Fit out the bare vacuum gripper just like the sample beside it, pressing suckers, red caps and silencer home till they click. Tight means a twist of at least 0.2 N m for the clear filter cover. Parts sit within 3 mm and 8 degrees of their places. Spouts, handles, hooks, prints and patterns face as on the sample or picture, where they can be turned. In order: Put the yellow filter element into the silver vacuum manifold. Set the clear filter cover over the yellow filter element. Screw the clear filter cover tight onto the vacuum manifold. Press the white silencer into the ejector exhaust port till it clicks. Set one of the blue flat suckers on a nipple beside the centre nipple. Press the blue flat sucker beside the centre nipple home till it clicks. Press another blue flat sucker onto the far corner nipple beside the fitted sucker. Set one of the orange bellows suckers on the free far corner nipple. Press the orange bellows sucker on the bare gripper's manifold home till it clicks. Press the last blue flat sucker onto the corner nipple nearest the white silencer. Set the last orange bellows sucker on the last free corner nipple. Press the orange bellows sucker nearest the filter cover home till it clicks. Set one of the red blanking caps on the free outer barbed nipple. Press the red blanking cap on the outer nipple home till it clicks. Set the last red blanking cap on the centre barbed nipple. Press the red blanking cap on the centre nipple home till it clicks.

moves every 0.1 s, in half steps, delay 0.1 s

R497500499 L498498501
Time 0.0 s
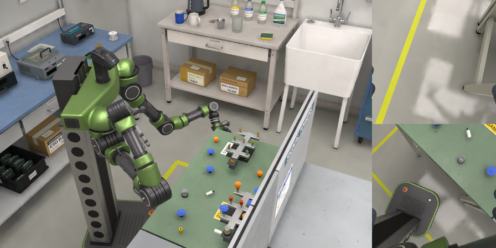C538 R443774586534592519539505408126t500425646i512574647m488574647e462791517 L555919746550586489472505404126t500575645i512426647m488426647e457868726

R497498499 L498496501
R497492499e505496504 L498492501e503492501
R498484501e505488504 L498484501e503484501
R497476502e505478504 L500476500e503476501
R497468502e505472504 L500468500e502468499
R496460500e504464502 L499460498e502458499
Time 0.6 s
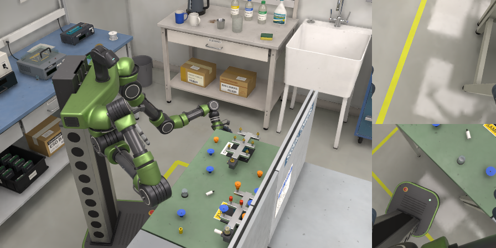C538 R443772586534592519539505408126t500425646i512574647m488574647e462790517 L555917746550586489472504404126t500575645i512426647m488426647e457866726

R497452499e504456502 L497450499e500450500
R497444499e504448502 L497442499e500444500
R497438499e505440504 L498436501e501442502
R498432501e505434504 L498432501e503442501
R497434502e505436504 L498434501e503442501
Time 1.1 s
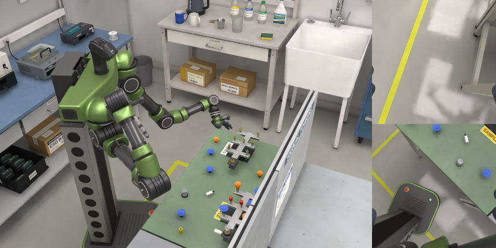C538 R443761586534592519539505408126t500425646i512574647m488574647e462780517 L555906746550586489472504404126t500575645i512426647m488426647e457857726

R497436502e505440504 L498436501e503442501
R497442499e504444502 L498440501e503442501
R497444499e504448502 L500442500e503442501
R497444499e505448504 L500444500e503444501
R498446501e505450504 L499446498e502446499
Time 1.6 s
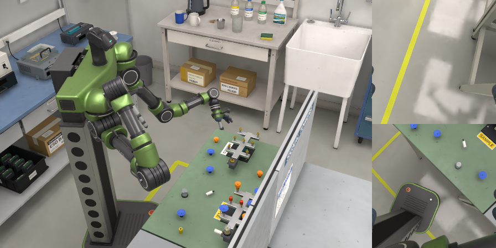C538 R443747586534592519539505408126t500425646i512574647m488574647e462765517 L555892746550586489472505404126t500575645i512426647m488426647e457843726

R498444501e505448504 L497444499e500446500
R497446502e505450504 L497446499e500444500
R496444500e504446502 L498442501e503442501
R496444500e504448502 L498444501e503442501
R497446499e504448502 L498444501e503442501
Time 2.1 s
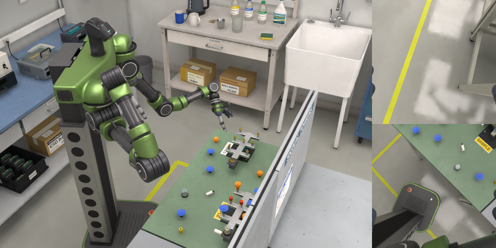C538 R443736586534592519539505408126t500425646i512574647m488574647e462753517 L555881746550586489472505404126t500575645i512426647m488426647e457832726

R497442499e505446504 L498442501e503442501
R498444501e505448504 L498444501e503442501
R498440501e505444504 L498440501e503442501
R497442502e505446504 L498442501e503442501
R496444500e505446504 L497442499e503442501
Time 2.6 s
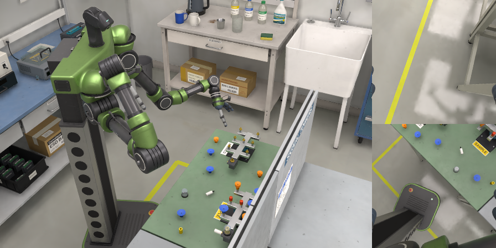C538 R443725586534592519539505408126t500425646i512574647m488574647e462742517 L555870746550586489472505404126t500575645i512426647m488426647e457820726

R496442500e504446502 L497442499e503442501
R497444499e505448504 L497442499e503442501
R497440499e505444504 L500440500e503442501
R497444499e505446504 L500442500e503444501
R497444502e505448504 L500444500e503444501
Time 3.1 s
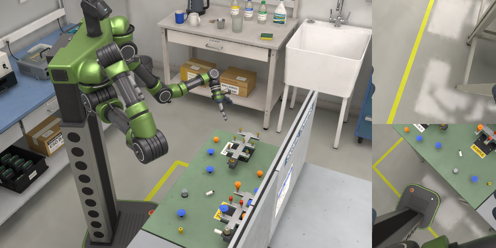C538 R443713586534592519539505408126t500425646i512574647m488574647e462730517 L555858746550586489472505404126t500575645i512426647m488426647e457809726

R497448502e505452504 L498448501e503444501
R497446502e505450504 L498446501e503444501
R497448499e505452504 L498446501e501444502
R497446499e505450504 L497444499e502444499
R497442499e505446504 L497442499e500444500
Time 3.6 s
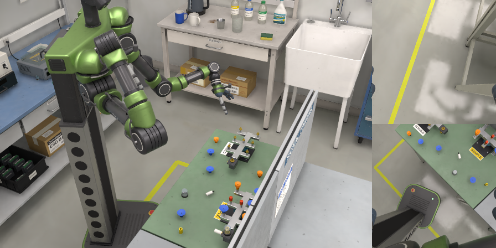C538 R443702586534592519539505408126t500425646i512574647m488574647e462720517 L555847746550586489472505404126t500575645i512426647m488426647e457798726

R496442500e505446504 L497442499e502444499
R496444500e505446504 L498444501e503444501
R496444500e505448504 L498444501e503444501
R497444499e505448504 L498444501e503444501
R498446501e505450504 L498444501e503444501
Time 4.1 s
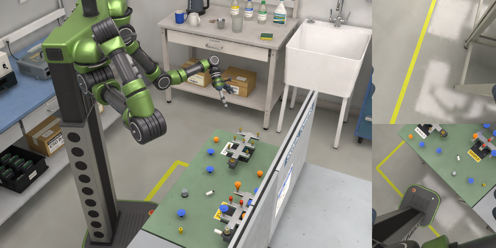C538 R443692586534592519539505408126t500425646i512574647m488574647e462710517 L555837746550586489472505404126t500575645i512426647m488426647e457789726

R498446501e505450504 L497446499e503444501
R497446502e505450504 L497446499e503444501
R496446500e505450504 L497446499e503444501
R496448500e505452504 L498448501e503444501
R496454500e505458504 L498452501e503444501
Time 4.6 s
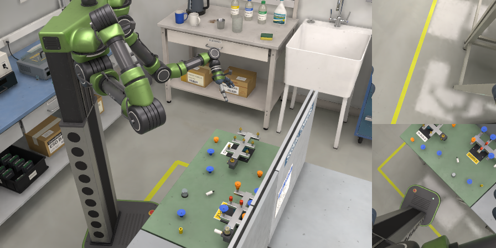C538 R443681586534592519539505408126t500425646i512574647m488574647e462699517 L555826746550586489472504404126t500575645i512426647m488426647e457778726

R496462500e505466504 L498460501e503450501
R497470499e505474504 L498468501e503460501
R497480499 L497478499e503474501
hold
R497494502
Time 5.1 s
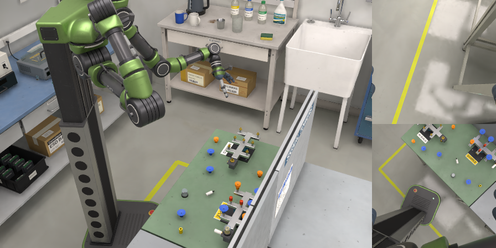C538 R443675586534592519539505408126t500425646i512574647m488574647e461692517 L555819746550586489472504404126t500575645i512426647m488426647e457768726

hold
hold
hold
hold
B500497492
B500492478
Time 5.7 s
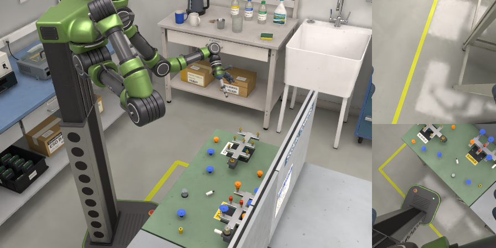C538 R443674586534592519538505408126t500425646i512574647m488574647e461691516 L555819746550586489472504404126t500575645i512426647m488426647e457768725

B500486460
B500480446
B499476436
B499474430
B499474429
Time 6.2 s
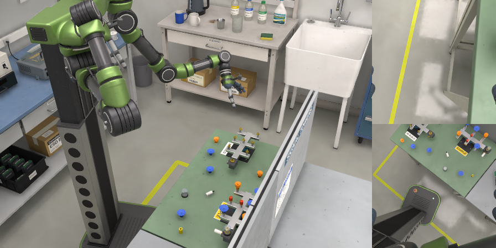C538 R430674569537592513522505403126t500425646i512574647m488574647e431692495 L568819706547586481455504411126t500575645i512426647m488426647e469768700

B499475433
B499479443
B499484455
B500490471
hold
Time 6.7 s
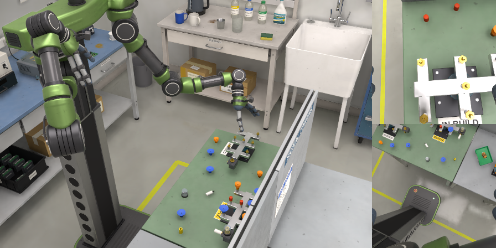C538 R411674551539592506502505400126t500425646i512574647m488574647e403691481 L573819659542586472439505421126t500575645i512426647m488426647e475768677

hold
hold
R500498504 L500500504
hold
hold
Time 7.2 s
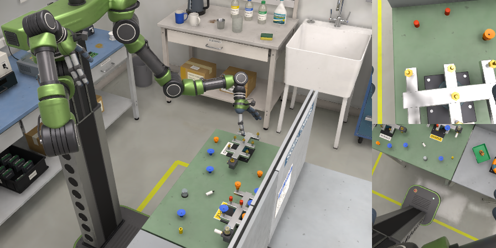C538 R410674552539592505500505400126t500425646i512574647m488574647e400691480 L574820656542586471437504422126t500575645i512426647m488426647e476768675

hold
hold
hold
hold
L486494485t500495500i500505500m500505500
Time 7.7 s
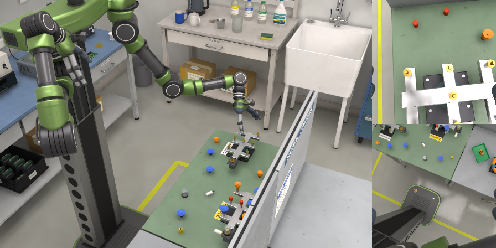C538 R409674551539592505500505400126t500425646i512574647m488574647e400692480 L574819655542586471437505422126t500575645i512426647m488426647e476768675

L470488464500502500500t500488500i500512500m500512500
L450492435500504500500t500488500i500512500m500512500
L434500414500506500500t500489500i500511500m500511500
L423508400497506499500t500489500i500511500m500511500
L417516391497508499500t500489500i500511500m500511500
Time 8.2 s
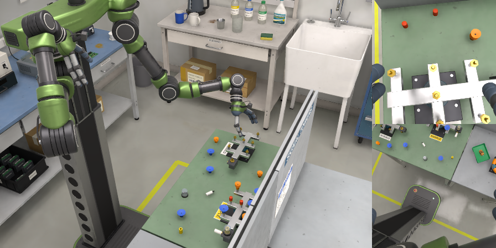C538 R410674551539592505500505400126t500425646i512574647m488574647e400691480 L566818645541586470436505424104t500561646i512440647m488440647e467773670

L414520386497508499500t500489500i500511500m500511500
L414522386497508499500t500489500i500511500m500511500
L414524386498510501500t500489500i500511500m500511500
L412524387497510502500t500489500i500511500m500511500
L413524385496510500500t500489500i500512500m500512500
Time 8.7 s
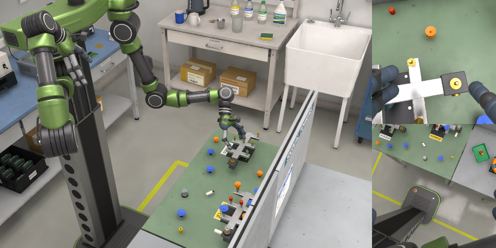C538 R410674551539592505500505400126t500425646i512574647m488574647e400691480 L551822624540586468432504427074t500546646i512455647m488455647e455777665

L411524386496510500500t500489500i500512500m500512500
L412526387497510499500t500488500i500512500m500512500
L412526387497512499500t500488500i500512500m500512500
L414526386497512499500t500495499i500504499m500504499
L414524386496512500500t500485495i500512497m500512497
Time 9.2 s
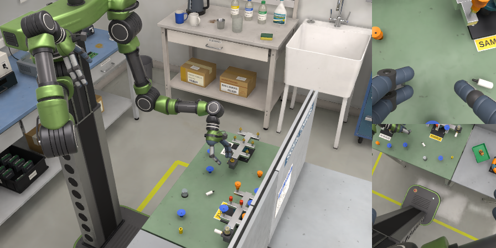C538 R409674551539592505500505400126t500425646i512574647m488574647e400691480 L534828600537585464427503432041t500530646i512471647m488471647e445779663

L414524386496512500500t500497499i500502499m500502499
L412524387497510502500t500487497i500510498m500510498
L412524387497510502500t500503502i500499501m500499501
L412524387497510499500t500495500i500504500m500504500
L414524386497512499500t500506502i500497501m500497501
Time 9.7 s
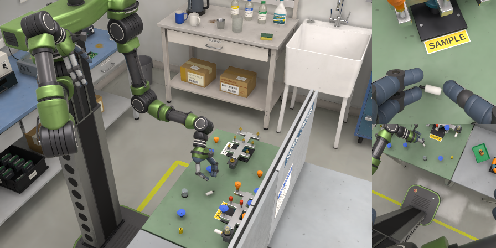C538 R409674551539592505500505400126t500425646i512574647m488574647e400692480 L517833576534585460422502437020t500518643i512481645m488481645e441780660

L415524388497512499500
L415524388496510500500i500497501m500497501
L415524388497510502500
L415526388497508502500
L419526390498508501500
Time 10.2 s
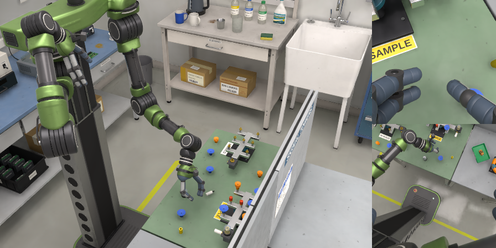C538 R409674551539592505500505400126t500425646i512574647m488574647e400691480 L498839550531584456417501444028t500523645i512478646m488478646e442778650

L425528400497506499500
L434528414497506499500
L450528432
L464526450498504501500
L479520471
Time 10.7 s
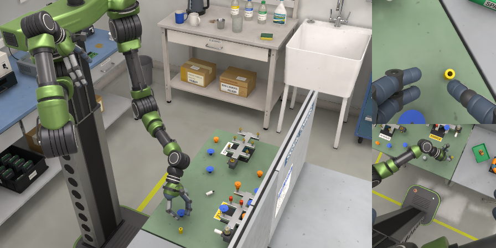C538 R409674550539592505500505400126t500425646i512574647m488574647e401691480 L485845530529584454415501447029t500523645i512478646m488478646e444775639

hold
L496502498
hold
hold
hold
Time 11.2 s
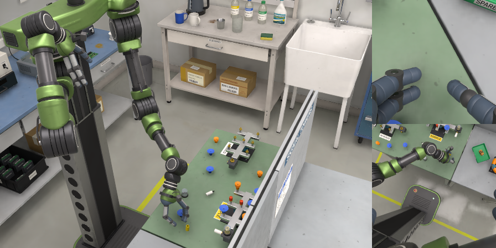C538 R410674551539592505500505400126t500425646i512574647m488574647e401691480 L483847527528584454415500448029t500523645i512478646m488478646e445774636

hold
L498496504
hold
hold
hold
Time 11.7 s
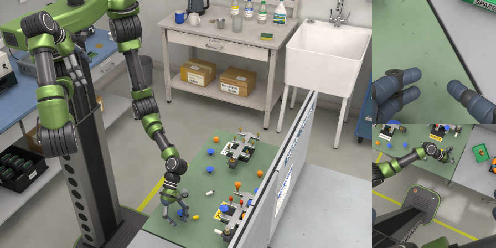C538 R409674551539592505500505400126t500425646i512574647m488574647e401691480 L483847527528584454415500448029t500523645i512478646m488478646e445774637

L509490511503488505500
L521482518507476512500
L529480524512464519500
L533484526514460522500
L533490526514458522500
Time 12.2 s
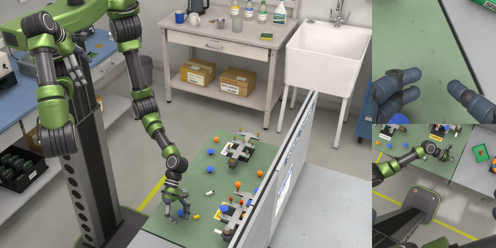C538 R409674551539592505500505400126t500425646i512574647m488574647e401691480 L486845530528588461422497437029t500523645i512478646m488478646e445774637

L532494525514458522500
L529496524514458522500
L531498523514460522500
L531498523514460522500
L531500523514458522500
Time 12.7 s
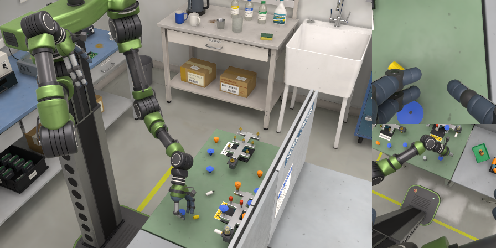C538 R409674551539592505500505400126t500425646i512574647m488574647e401691480 L491844535523594476442494418029t500523645i512478646m488478646e447773636

L530500526514458522500
L530502526513458520500
L533504526513458520500
L533508526514460522500
L533512526513462520500
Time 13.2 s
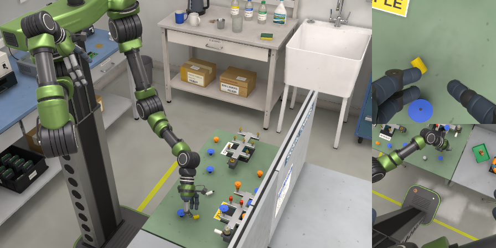C538 R409674551539592505500505400126t500425646i512574647m488574647e400691480 L498845540512599492472495404029t500523645i512478646m488478646e452771633

L529518524512466519500
L519516519507476512500
L511508510504486507500
hold
hold
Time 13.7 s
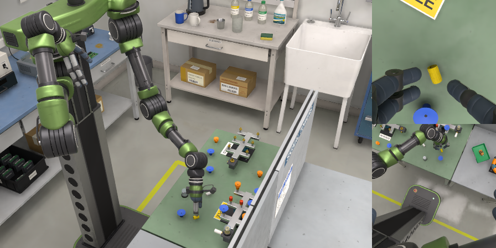C538 R410674551539592505500505400126t500425646i512574647m488574647e400691480 L503848544502600500491500400029t500523645i512478646m488478646e456768630

hold
hold
L500512500500498500500
L500526500500496500500
L499540498500494500500
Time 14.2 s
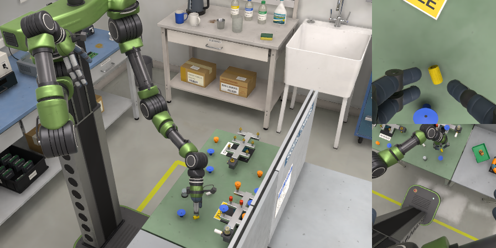C538 R409674551539592505500505400126t500425646i512574647m488574647e400691480 L503848544502600500492500400029t500523645i512478646m488478646e456768630

L499546498499492498500
L498544501
L499534503
L499520503
hold
